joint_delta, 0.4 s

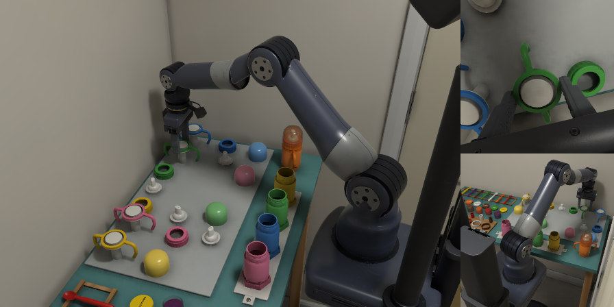R joints 10 55 51 0 73 -18, 649 -105 75, 0 0 -100, -14 99 0, 59. Torso joints 478. Base. Camera -20 899 883, 37 -73 -58, -90 -44 -1

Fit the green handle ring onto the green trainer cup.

R499446484500570497495 B500500500
